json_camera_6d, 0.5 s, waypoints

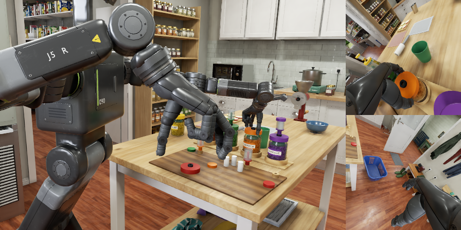R 32 61 496, -3 98 22, 100 3 1, 91, tips 15 -6 124, 24 100 125, 6 100 125, -10 41 66, -21 39 60. L 384 70 1346, -3 98 22, 18 22 -96, 74, tips 15 -5 124, 24 -94 126, 6 -94 125, -10 -41 64, -21 -39 57. Base. Camera 480, 3 -98 -21
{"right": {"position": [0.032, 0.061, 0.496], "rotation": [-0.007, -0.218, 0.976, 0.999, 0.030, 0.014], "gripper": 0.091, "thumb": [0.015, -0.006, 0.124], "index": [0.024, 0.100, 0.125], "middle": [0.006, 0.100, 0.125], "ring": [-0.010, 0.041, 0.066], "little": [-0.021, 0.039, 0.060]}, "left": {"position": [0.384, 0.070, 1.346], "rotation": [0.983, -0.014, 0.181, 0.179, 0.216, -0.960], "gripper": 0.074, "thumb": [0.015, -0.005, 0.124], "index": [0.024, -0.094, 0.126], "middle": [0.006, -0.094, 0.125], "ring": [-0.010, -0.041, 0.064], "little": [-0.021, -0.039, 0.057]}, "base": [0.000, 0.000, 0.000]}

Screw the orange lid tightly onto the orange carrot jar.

{"right": {"position": [0.032, 0.061, 0.495], "rotation": [0.001, -0.216, 0.976, 1.000, 0.029, 0.005], "gripper": 0.091, "thumb": [0.015, -0.006, 0.125], "index": [0.024, 0.100, 0.125], "middle": [0.006, 0.100, 0.125], "ring": [-0.010, 0.041, 0.066], "little": [-0.021, 0.039, 0.060]}, "left": {"position": [0.384, 0.074, 1.347], "rotation": [0.998, 0.037, -0.048, -0.055, 0.213, -0.975], "gripper": 0.059, "thumb": [0.017, -0.038, 0.119], "index": [0.023, -0.076, 0.126], "middle": [0.006, -0.076, 0.123], "ring": [-0.009, -0.040, 0.059], "little": [-0.021, -0.039, 0.054]}, "base": [0.000, 0.000, 0.000]}
